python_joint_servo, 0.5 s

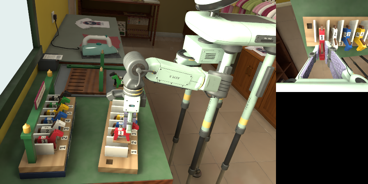R joints -90 108 77 83 73 105 15, 602 392 993, 0 0 -100, -20 -98 0, 14. Torso joints 602. Base. Camera 756 1028 1524, -23 -83 -50, -97 20 10
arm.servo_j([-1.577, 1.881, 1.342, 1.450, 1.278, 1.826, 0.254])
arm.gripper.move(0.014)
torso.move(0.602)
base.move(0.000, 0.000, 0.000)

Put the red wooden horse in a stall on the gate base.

arm.servo_j([-1.590, 1.842, 1.369, 1.498, 1.305, 1.786, 0.237])
arm.gripper.move(0.007)
